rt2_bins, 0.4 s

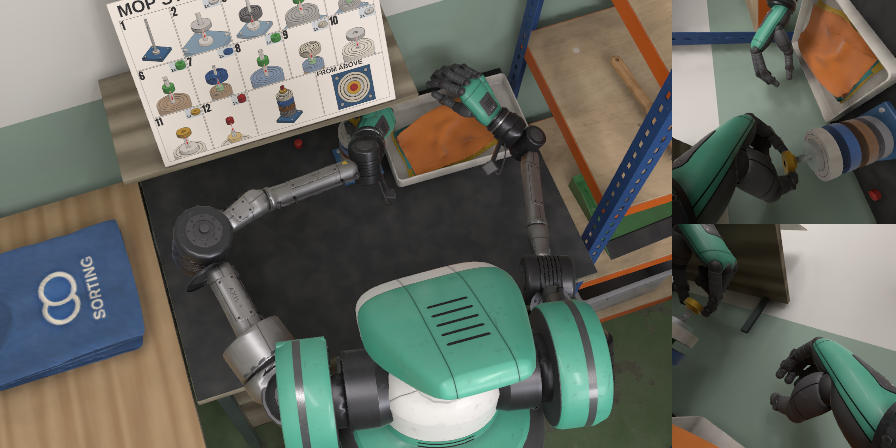R 710 -119 134, 62 71 -34, 27 21 94, 20, tips 15 29 124, 21 64 125, 4 65 125, -12 64 122, -28 67 109. L 626 53 190, 63 45 -63, -55 83 4, 15, tips 15 -26 124, 15 -67 125, 7 -45 62, -10 -43 56, -22 -42 51. Base. Camera -278 143 1709, 41 -1 -91, -12 -99 -4

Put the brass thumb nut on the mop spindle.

0 128 128 128 128 128 128 201 128 128 128 128 128 128 128 128 128 128 128 128 128 128 128 128 128 123 128 128 128 255 128 128 128 128 128 128 128 128 128 128 128 128 128 128 128 128 128 128
